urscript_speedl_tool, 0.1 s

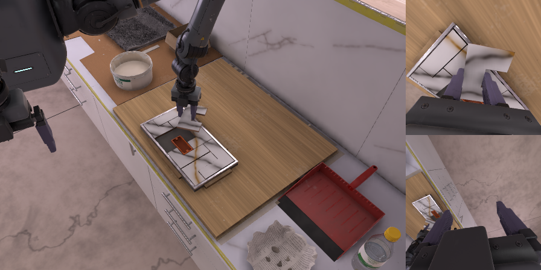R -334 490 384, 0 100 0, -92 0 -40, 94. L -58 885 872, 0 100 0, 96 0 -27, 39. Base. Camera 975, 0 76 66, 100 0 0

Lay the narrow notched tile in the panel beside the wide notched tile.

speedl(in_tool([0.000, 0.000, 0.000, 0.00, 0.00, 0.00]), a=5) # right
rq_move(0) # right
speedl(in_tool([-0.156, -0.054, 0.007, 0.00, 0.00, 1.41]), a=5) # left
rq_move(176) # left
set_base([0.000, 0.000, 0.00])
